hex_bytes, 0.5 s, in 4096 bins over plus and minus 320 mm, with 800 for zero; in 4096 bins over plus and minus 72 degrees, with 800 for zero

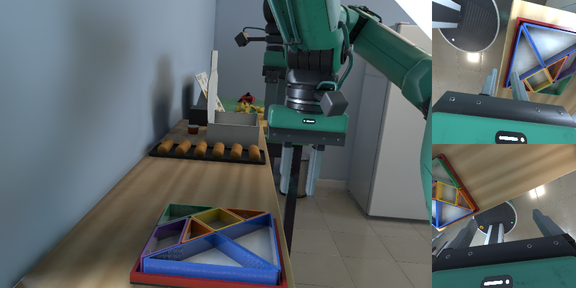R 132 116 774, -1 100 0, 34 0 94, 110. L 139 196 541, -1 100 1, -100 -1 8, 29. Base. Camera 325, 1 25 97, 100 -5 0

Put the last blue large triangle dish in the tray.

8018027FF80080080000C7FD7546D880B804800000800800800
